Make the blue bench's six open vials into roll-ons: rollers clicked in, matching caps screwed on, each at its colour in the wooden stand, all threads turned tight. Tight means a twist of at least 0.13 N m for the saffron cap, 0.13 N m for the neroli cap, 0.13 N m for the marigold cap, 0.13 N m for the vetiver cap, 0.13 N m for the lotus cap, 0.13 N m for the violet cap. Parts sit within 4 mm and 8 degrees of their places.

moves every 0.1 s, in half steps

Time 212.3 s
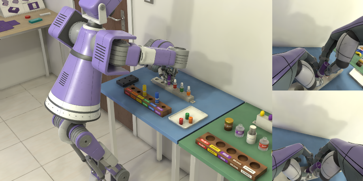C531 R536744695501600500600499505011t511534623i523558625m508561625r490543556e540682626 L536754696524553419404500471012t515467624i525441625m508439626r490457556e430709726

R501500498500514500500t511530486m498484492
R501500498500512500500
R501500498500512500500
R500500500500512500500
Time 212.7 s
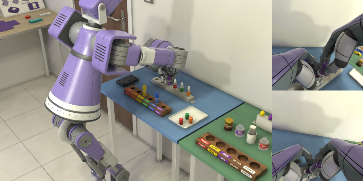C531 R536744695501600500600499496011t511534623i523558625m507561625r490543556e539683627 L536754696524553419404500472012t515467624i525441625m509439626r490457556e430709726

R500500500500514500500t512530486
R500500500500498500500 L500500500500500500500t506470487
Rt513531486
hold
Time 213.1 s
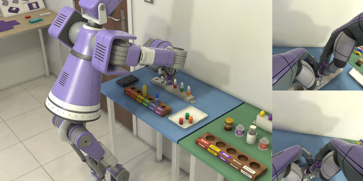C531 R536744695501600500600499495011t512534623i523558625m507561625r490543556e539684628 L536754696523553419404500472012t515467624i525441625m509439626r490457556e430708726

hold
hold
R500500500500490500500t513529487i498487495 Lt505479493i496513495m497512495
R501500498500478500500t513527488i498488495m498486493 Lt501495499i499503499m499503499
